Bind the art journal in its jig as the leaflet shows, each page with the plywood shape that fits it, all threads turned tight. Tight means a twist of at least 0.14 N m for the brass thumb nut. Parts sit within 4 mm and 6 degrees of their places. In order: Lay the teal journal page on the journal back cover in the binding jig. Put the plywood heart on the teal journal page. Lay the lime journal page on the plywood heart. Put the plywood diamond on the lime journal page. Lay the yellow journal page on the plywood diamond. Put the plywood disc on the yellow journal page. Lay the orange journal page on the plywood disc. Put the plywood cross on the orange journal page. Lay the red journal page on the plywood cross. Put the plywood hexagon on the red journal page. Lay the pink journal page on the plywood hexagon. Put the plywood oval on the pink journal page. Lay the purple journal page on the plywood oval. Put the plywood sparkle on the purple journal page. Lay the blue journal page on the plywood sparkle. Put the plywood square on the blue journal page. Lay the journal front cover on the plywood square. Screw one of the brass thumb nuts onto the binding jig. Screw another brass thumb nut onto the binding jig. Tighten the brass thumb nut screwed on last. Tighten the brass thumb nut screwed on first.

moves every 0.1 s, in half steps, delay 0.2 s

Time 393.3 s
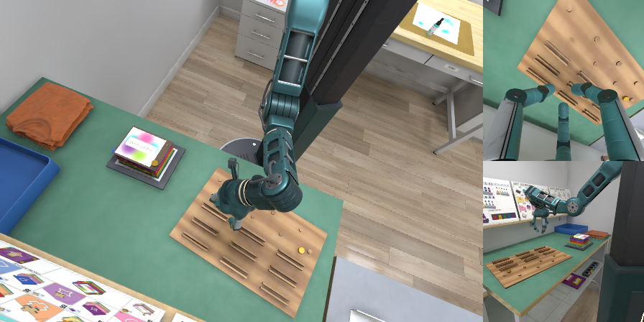C563 R521672291496600496595503470031t500475652i520512653m480512652e547631351

R600466459501472498500
R601466464501474498500
R602468468502476499500
R600472472502476499500
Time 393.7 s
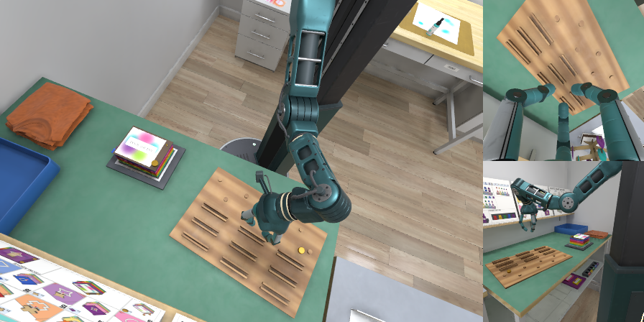C563 R541665283497600496600502490031t500475652i520512653m480512652e557625346

R584478479502480499500
R560486487501486498500
R531494493
hold
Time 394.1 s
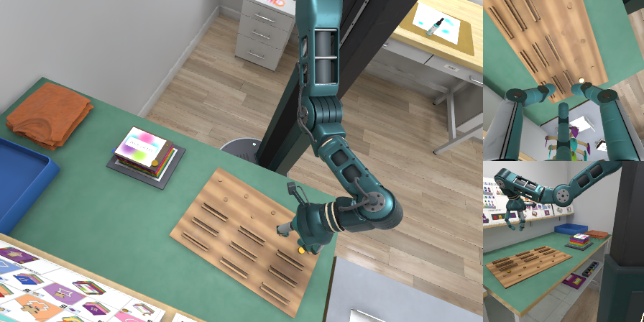C563 R560660277498600498600502506031t500475652i520512653m480512652e566618342

hold
hold
hold
R500500500500498500500
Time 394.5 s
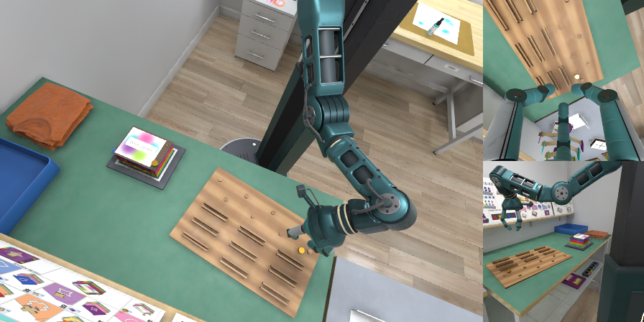C563 R563659277499600498600502507031t500475652i520512653m480512652e567618342

hold
R500500500500500500500
hold
hold
